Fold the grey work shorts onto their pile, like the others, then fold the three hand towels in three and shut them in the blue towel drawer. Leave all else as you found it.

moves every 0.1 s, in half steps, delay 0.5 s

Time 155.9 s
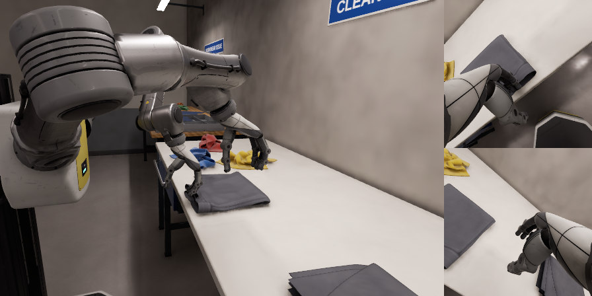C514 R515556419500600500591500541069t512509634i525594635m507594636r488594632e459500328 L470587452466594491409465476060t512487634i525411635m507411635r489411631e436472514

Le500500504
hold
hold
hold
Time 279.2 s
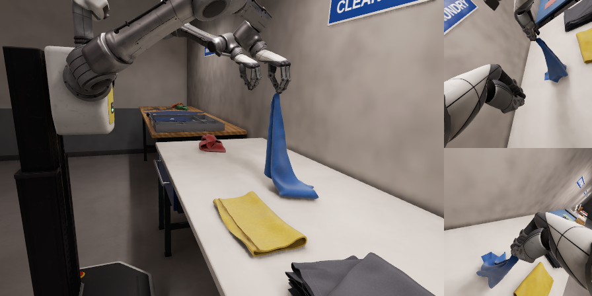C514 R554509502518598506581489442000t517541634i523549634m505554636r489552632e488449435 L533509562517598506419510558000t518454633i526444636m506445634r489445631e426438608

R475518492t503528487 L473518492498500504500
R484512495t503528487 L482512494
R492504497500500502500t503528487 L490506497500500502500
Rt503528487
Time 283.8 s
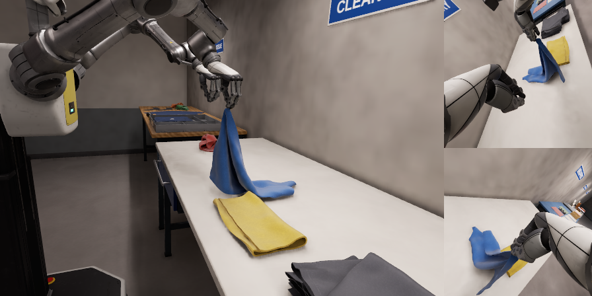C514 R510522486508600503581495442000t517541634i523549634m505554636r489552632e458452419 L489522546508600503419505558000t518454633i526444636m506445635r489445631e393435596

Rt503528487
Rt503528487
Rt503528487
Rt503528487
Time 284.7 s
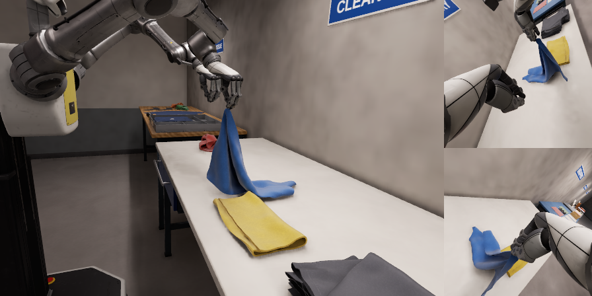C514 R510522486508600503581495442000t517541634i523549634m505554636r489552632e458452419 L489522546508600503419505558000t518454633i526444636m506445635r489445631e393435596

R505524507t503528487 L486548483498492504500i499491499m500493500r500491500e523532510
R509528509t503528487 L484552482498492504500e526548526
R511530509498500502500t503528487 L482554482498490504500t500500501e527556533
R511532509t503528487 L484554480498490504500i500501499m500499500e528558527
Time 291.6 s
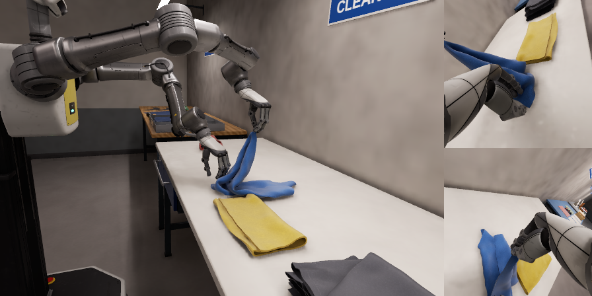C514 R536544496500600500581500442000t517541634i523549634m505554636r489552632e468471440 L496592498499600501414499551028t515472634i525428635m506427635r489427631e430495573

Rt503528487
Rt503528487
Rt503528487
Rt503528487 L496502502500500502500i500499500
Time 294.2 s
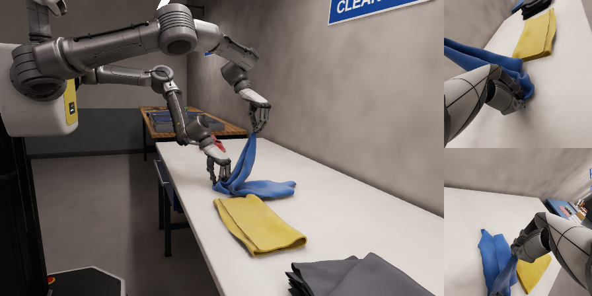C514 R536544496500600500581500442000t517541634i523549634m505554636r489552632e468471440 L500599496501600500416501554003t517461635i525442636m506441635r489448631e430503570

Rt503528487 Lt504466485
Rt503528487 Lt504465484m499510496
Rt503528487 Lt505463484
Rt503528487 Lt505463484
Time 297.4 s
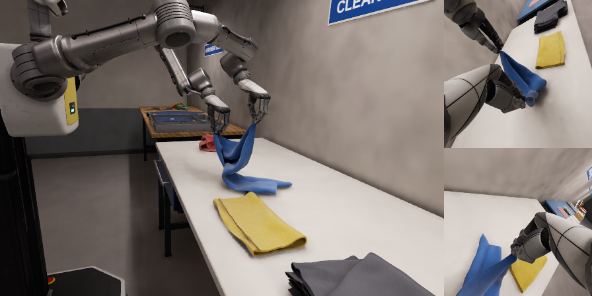C514 R535536495500600500581500442000t517542634i523550634m505553636r489551631e466466438 L497552524500600500418500557000t517461636i525449635m505446635r489448631e415448574

Rt503528488 L497494510t505464484e506508505
Rt503528487 Lt505464484e508508497
Rt503528487m499489494 Lt505464484
Rt503528487 Lt505464484
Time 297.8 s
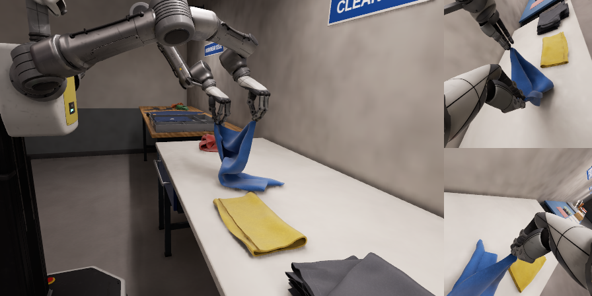C514 R534533494501600500581500442000t517541634i523550634m507553636r489551631e466465437 L498544533501600500418501558000t517461636i525449635m505446635r489448631e411439569

Rt503528487 Lt505464484
Rt503528488 L496500502500502500500t505464484
Rt503528488 Lt505464484
Rt503528487 L496498502500500500500t505464484
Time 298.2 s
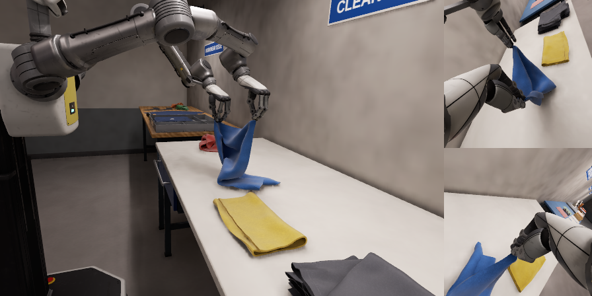C514 R534533495500600500581500442000t517542634i523550634m507554636r489551631e466465437 L498543536501600500418501558000t517461636i525449635m505446635r489448631e410439572

Rt503528487 L496498502t505464484
Rt503528487 Lt505464484
Rt503528487 Lt505464484
Rt503528487 Lt505464484
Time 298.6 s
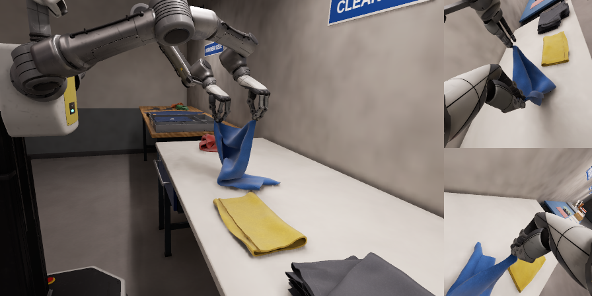C514 R534533494500600500581500442000t517542634i523550634m509553636r489551631e466465437 L498543536500600500419500558000t517461636i525449635m505446635r489448631e410440572

Rt503528487 Lt505464484
Rt503528488 Lt505464484
Rt503528488 Lt505464484
Rt503528487 Lt505464484
Rt503528487 Lt505464484
R496492500t503528487 L498492502t505464484e504504500
R496486500t503528488 L499484506500500498500t505464484e502502504
R496474502500500498500t503528488 L503468510500498496500t505464484e495498508
R498466502502500496500t503528487 L505456514500498496500t505464484e491494511
R498456502503500494500t503528487 L507444517501498494500t505464484e489490513
R496450502503500494500t503528487 L508436519503498494500t505464484e487490513
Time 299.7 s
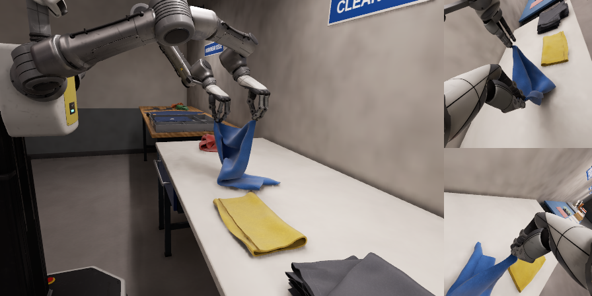C514 R534533494500600500581500442000t517542634i523550634m509553636r489551631e466465437 L498543536500600500419500558000t517461636i525449635m505446635r489448631e410439572

R496446502501500492500t503528487 L512434519503498494500t505464484e487490511
R498446502501500492500t503528487 L510434521501498494500t505464484e487490507
R498446502503500494500t503528487 L512432519501498494500t505464484e487488507
R498444502503500494500t503528487 L512432519501498494500t505464484e490492505
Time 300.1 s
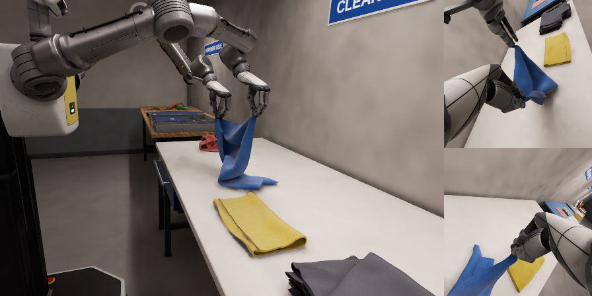C514 R534529495502600501581499442000t517542634i523550634m509553636r489551631e465463436 L499538538502600501418501557000t517461636i525449635m505446635r489448631e408438574

R498444502503500494500t503528487 L511434517503498494500t505464484e492492503
R498444502501500494500t503528487 L511434515503498494500t505464484e492492501
R496442502501500494500t503528487 L511432515503498494500t505464484e494492499
R496442502503500494500t503528487 L511432515501498494500t505464484e494494499
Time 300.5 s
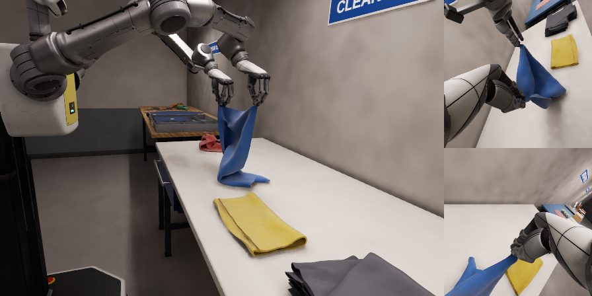C514 R534518495507600502581496442000t517541634i523550634m509553636r489551631e463458435 L502525542507600502417504556000t517461636i525449635m505446635r489448631e404434577

R498442502503500494500t503528487 L511434515501500494500t505464484e496498502
R498440502503500492500t503528487 L511434513503502494500t505464484e499504508
R498440502503500492500t503528487 L511434513503502494500t505464484e503510514
R498440502501500494500t503528487 L513434515503502492500t505464484e505512516
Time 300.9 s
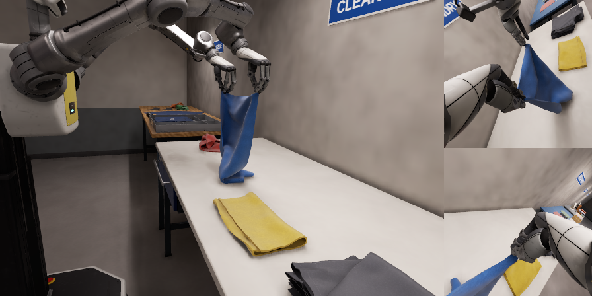C514 R535507495511599504581494442000t517541634i523550634m509553636r489551631e461453434 L505511546511599504417507555000t517461636i524449635m505446635r489448631e400430578

R498438502501500494500t503528487 L513432515503502492500t505464484e509516515
R498438504503500492500t503528488 L511432513503502494500t505464484e511518515
R498438502503500492500t503528488 L511432513503502494500t505464484e515520513
R496438500503500494500t503528487 L511434511503504494500t505464484e517520510
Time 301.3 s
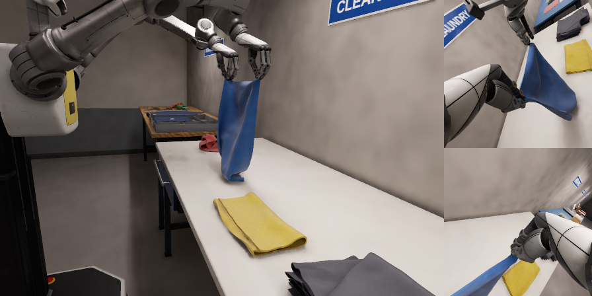C514 R535495496515599506581491442000t517541634i523550634m509553636r489551631e458448434 L508497548515599505417510555000t517461636i524449635m505446635r489448631e397428578

R496442500501500494500t503528487 L509440511503504494500t505464484e518522506
R498448500501502494500t503528487 L507448509503502494500t505464484e518522504
R498462502t503528487 L503462506t505464484e518520502
R498476500500500498500t503528487 L502478504500500498500t505464484
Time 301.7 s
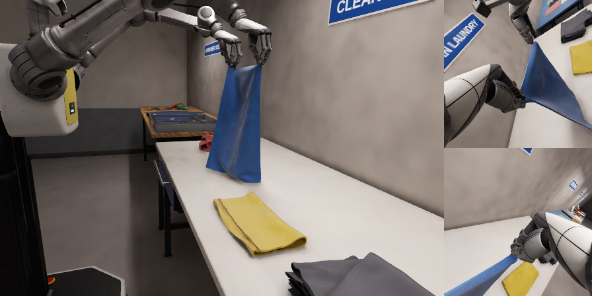C514 R535483496520598507580488442000t517541634i523550634m509553636r489551631e455444435 L512484552520598507418512556000t517461636i524449635m505446635r489448631e397430582

R498490500500500498500t503528487 L500488500t505464484
Rt503528488 Lt505464484
Rt503528488 Lt505464484
Rt503528487 Lt505464484
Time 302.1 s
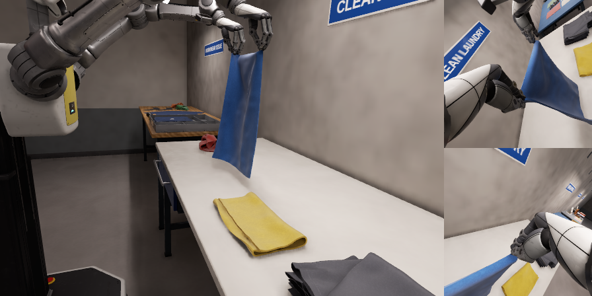C514 R536471496524597508580485441000t517541634i523550634m509553636r489551631e453440436 L514471554524597509420514558000t517461636i524449635m505446635r489448631e399432583

Rt503528487 Lt505464484
Rt503528487 Lt505464484
Rt503528487 Lt505464484
Rt503528488 Lt505464484
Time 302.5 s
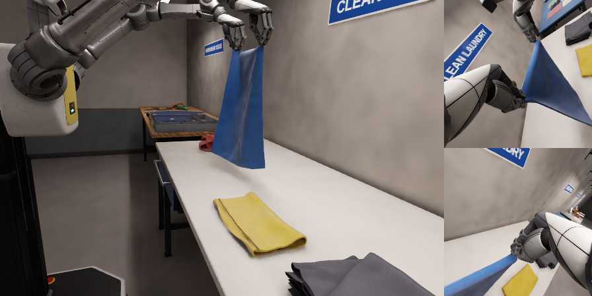C514 R536468497525597508579485441000t517541634i523550634m509553636r489551631e452439437 L515468554524597509420515558000t517461636i524449635m505446635r489448631e400433583

Rt503528488 Lt505464484
Rt503528487 Lt505464484
Rt503528487 Lt505464484
Rt503528487 Lt505464484
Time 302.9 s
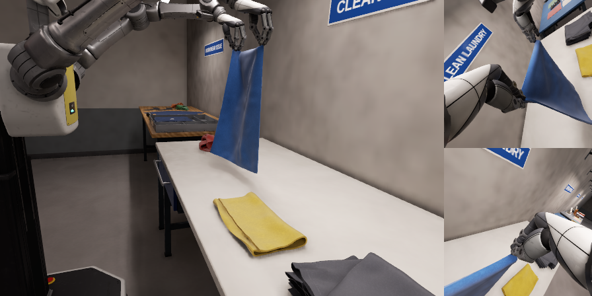C514 R536468497525597508579485441000t517541634i523550634m509553636r489551631e452439437 L515468554524597509420515558000t517461636i524449635m505446635r489448631e400433583

Rt503528487 Lt505464484
Rt503528487 Lt505464484
Rt503528488 Lt505464484
Rt503528488 Lt505464484
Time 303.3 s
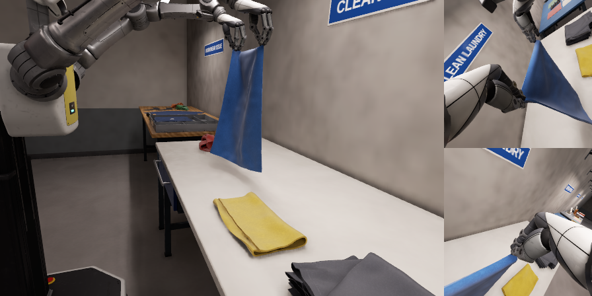C514 R536468496525597508579485441000t517541634i523550634m509553636r489551631e452439437 L515468554524597509420515558000t517461636i524449635m505446635r489448631e400433583

Rt503528487 Lt505464484
Rt503528487 Lt505464484
Rt503528487 Lt505464484
Rt503528487 Lt505464484
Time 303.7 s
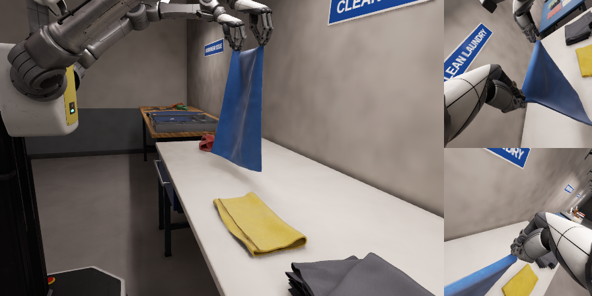C514 R536468497525597508579485441000t517541634i523550634m509553636r489551631e452439437 L515468554524597509420515558000t517461636i524449635m505446635r489448631e400433583

Rt503528488 Lt505464484
Rt503528488 Lt505464484
Rt503528487 Lt505464484
Rt503528487 Lt505464484
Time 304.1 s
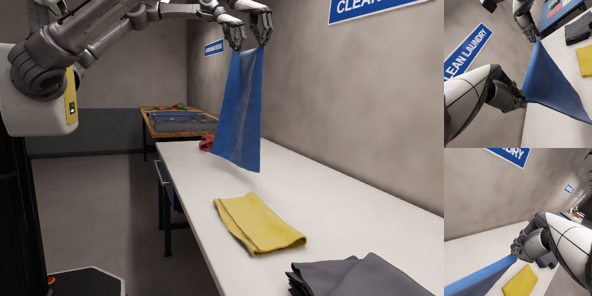C514 R536468497525597508579485441000t517541634i523550634m509553636r489551631e452439437 L515468554524597509420515558000t517461636i524449635m505446635r489448631e400433583

Rt503528487 Lt505464484
Rt503528487 Lt505464484
Rt503528488 Lt505464484
Rt503528488 Lt505464484
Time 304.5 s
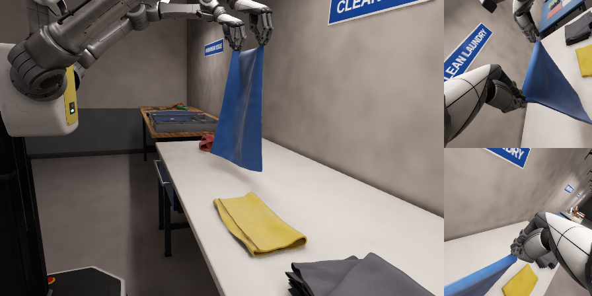C514 R536468497525597508579485441000t517541634i523550634m509553636r489551631e452439437 L515468554524597509420515558000t517461636i524449635m505446635r489448631e400433583

Rt503528487 Lt505464484
Rt503528487 Lt505464484
Rt503528487 Lt505464484
Rt503528487 Lt505464484
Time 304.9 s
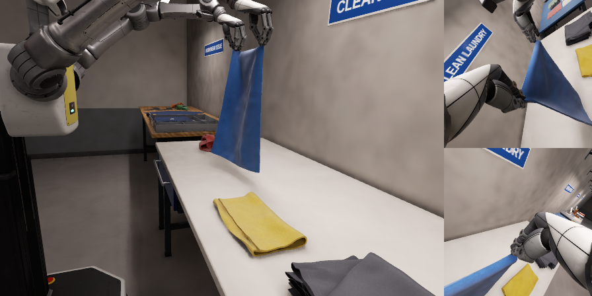C514 R536468497525597508579485441000t517541634i523550634m509553636r489551631e452439437 L515468554524597509420515558000t517461636i524449635m505446635r489448631e400433583

Rt503528488 Lt505464484
Rt503528488 Lt505464484 B502500500
Rt503528487 Lt505464484 B509500500
R498498500t503528487 Lt505464484 B520500500
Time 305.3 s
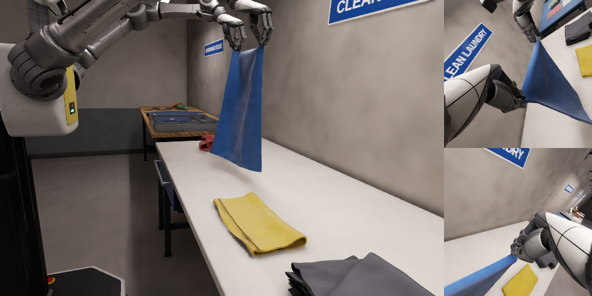C514 R536468497525597508579485441000t517541634i523550634m509553636r489551631e452439437 L515468554524597509420515558000t517461636i524449635m505446635r489448631e400433583

Rt503528487 Lt505464484 B530500500
Rt503528487 L508506505t505464484 B537500500
Rt503528487 Lt505464484 B542500500
Rt503528488 Lt505464484 B543500500
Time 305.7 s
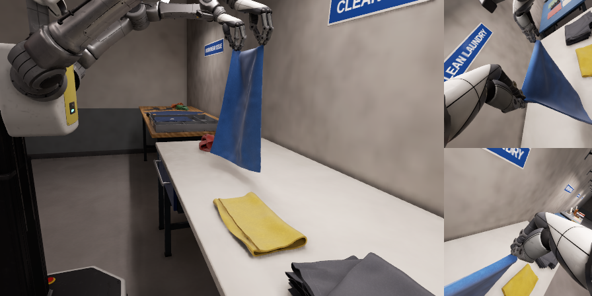C514 R536468497525596508579485441000t517541634i523550634m509553636r489551631e452439437 L515468554524597509420515558000t517461636i524449635m505446635r489448631e400433583

Rt503528488 Lt505464484 B541500500
Rt503528487 Lt505464484 B537500500
Rt503528487 Lt505464484 B530500500
Rt503528487 Lt505464484 B521500500
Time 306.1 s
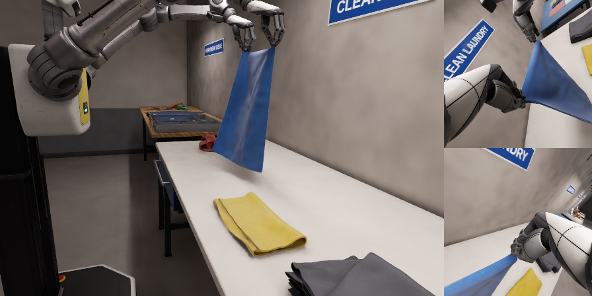C514 R549468501525597508579485441000t517541634i523550634m509553636r489551631e463439441 L528469559524597509420515558000t517461636i524449635m505446635r489448631e411434587

Rt503528487 Lt505464484 B510500500
Rt503528488 Lt505464484
Rt503528488 Lt505464484
Rt503528487 Lt505464484
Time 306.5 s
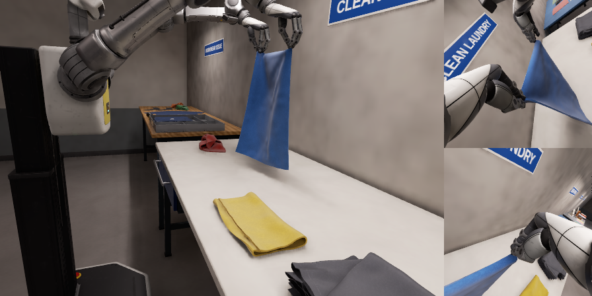C514 R564468507525597508579485441000t517541634i523550634m509553636r489551631e479439446 L544468564524597509420515558000t517461636i524449635m505446635r489448631e426433593

Rt503528487 Lt505464484
Rt503528487 Lt505464484
Rt503528487 Lt505464484
Rt503528488 Lt505464484
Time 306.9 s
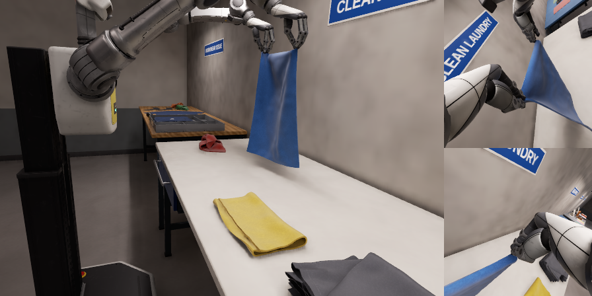C514 R568468508525597508579485441000t517541634i523550634m509553636r489551631e484439448 L547468566524597509420515558000t517461636i524449635m505446635r489448631e431432595

Rt503528488 Lt505464484
Rt503528487 Lt505464484
Rt503528487 Lt505464484
Rt503528487 Lt505464484
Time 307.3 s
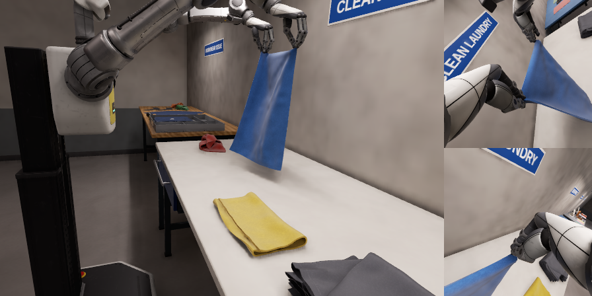C514 R568468508525597508579485441000t517541634i523550634m509553636r489551631e484439448 L547468566524597509420515558000t517461636i524449635m505446635r489448631e432433595

Rt503528487 Lt505464484
Rt503528488 Lt505464484
Rt503528488 Lt505464484
Rt503528487 Lt505464484
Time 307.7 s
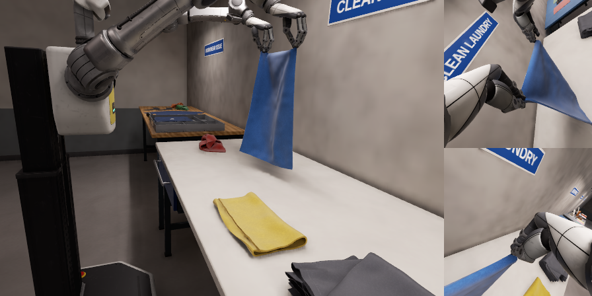C514 R567468508525596508579485441000t517541634i523550634m509553636r489551631e484439448 L547468565524597509420515558000t517461636i524449635m505446635r489448631e431433595

Rt503528487 Lt505464484
Rt503528487 Lt505464484
Rt503528487 Lt505464484
Rt503528488 Lt505464484
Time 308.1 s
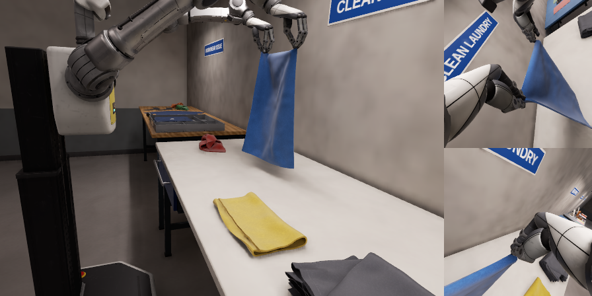C514 R568468508525597508579485441000t517541634i523550634m509553636r489551631e484439448 L547468566524597509420515558000t517461636i524449635m505446635r489448631e431433595

Rt503528488 Lt505464484
Rt503528487 Lt505464484
Rt503528487 Lt505464484
Rt503528487 Lt505464484
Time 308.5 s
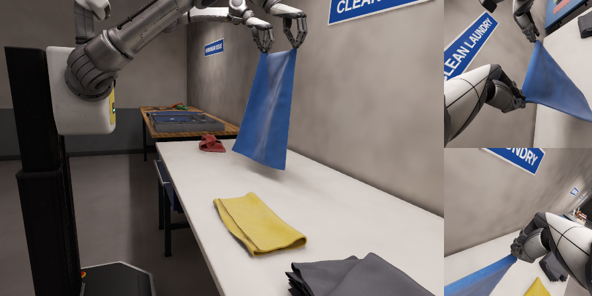C514 R568468508525597508579485441000t517541634i523550634m509553636r489551631e484439448 L547468566524597509420515558000t517461636i524449635m505446635r489448631e431433595

Rt503528487 Lt505464484
Rt503528488 Lt505464484
Rt503528488 Lt505464484
Rt503528487 Lt505464484
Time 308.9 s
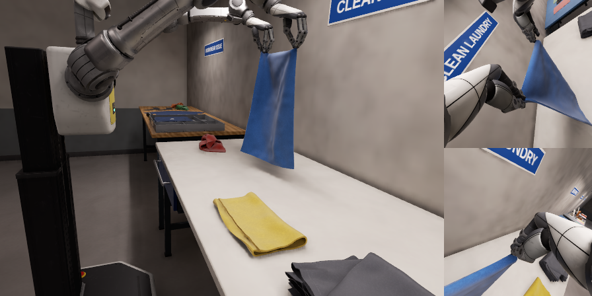C514 R568468508525597508579485441000t517541634i523550634m509553636r489551631e484439448 L547468566524597509420515558000t517461636i524449635m505446635r489448631e431433595

R502500502500500498500t503528487 L502500502500500498500t505464484
R512500505500500496500t503528487 L510500505500500496500t505464484
R525504508503500494500t503528487 L523504510503500492500t505464484e530534503
R533510513505500490500t503528488 L535510513505500488500t505464484e536542503
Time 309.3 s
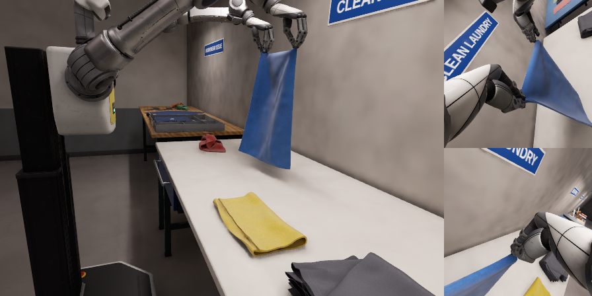C514 R568468508525597508579485441000t517541634i523550634m509553636r489551631e484439448 L547468566524597509420515558000t517461636i524449635m505446635r489448631e431433595

R533518513505500486500t503528488 L535518513505500486500t505464484e528534505
R523522508505500486500t503528487 L523522510505500486500t505464484
R504526500t503528487 L504526502t505464484
R486532495500500500500t503528487 L486532497498500500500t505464484
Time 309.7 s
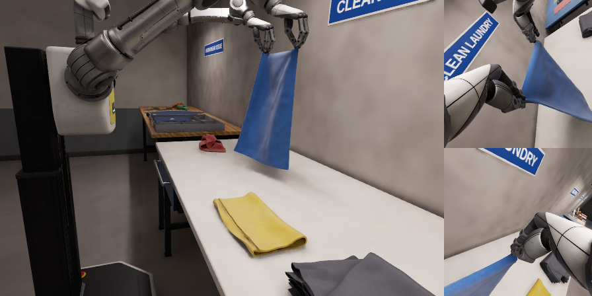C514 R570468508526596509579484441000t517541634i523550634m509553636r489551631e484439449 L549468566526596509421516559000t517461636i524449635m505446635r489448631e432434595

R477540492498500504500t503528488 L474540494498500504500t505464484
R472546493497500506500t503528488 L471546491497500506500t505464484
R469548491497498508500t503528487 L469550491497500506500t505464484
R469546489497500508500t503528487 L469548491497500508500t505464484
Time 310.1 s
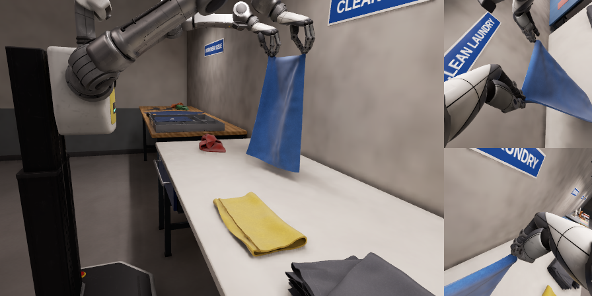C514 R577473511534593512578480441000t517541634i523550634m509553636r489551632e486442451 L556473569534593513422520559000t517461636i524449635m505446635r489448631e436439596

R469544489497500508500t503528487 L469544491497500508500t505464484
R469542489497500508500t503528487 L469540491497500508500t505464484
R469540489497500508500t503528488 L469540491497500508500t505464484
R469540491497500508500t503528488 L469540489497500508500t505464484
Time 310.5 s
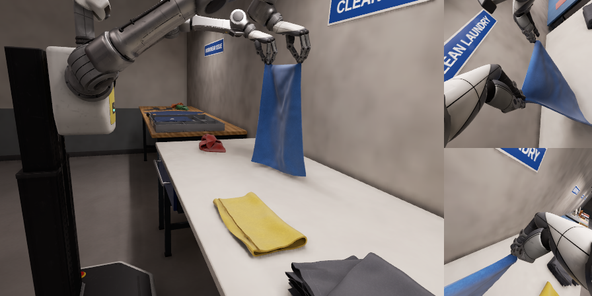C514 R572482510531594511578481441000t517541634i523550634m509553636r489551632e487444447 L552482567531594511422519559000t517461636i524449635m505446635r489448631e434438600

R469540489497500508500t503528487 L469540491497500508500t505464484
R469540489497500508500t503528487 L469540491497500508500t505464484
R467538489497500508500t503528487 L469538491497500506500t505465484
R467538489497500508500t503528487 L467538489497500508500t505465484
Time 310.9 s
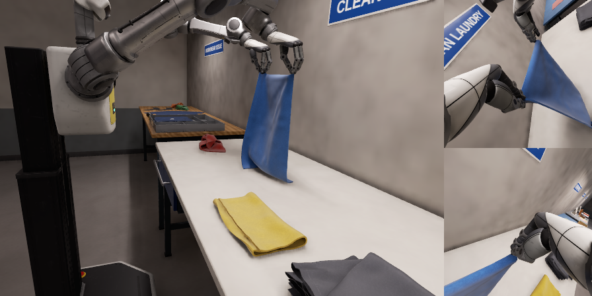C514 R566491507527596509579484441000t517541634i523550634m509553636r489551632e488446442 L546491565526596509420516558000t517461636i524449635m505446635r489448631e431438603

R467536489497500508500t503528487 L465538489497502508500t505464484
R465536489497500510500t503528488 L463538489497502508500t505464484
R465538489497500510500t503528488 L463538489497500508500t505465484
R463538489497500508500t503528487 L465536489497500508500t505465484
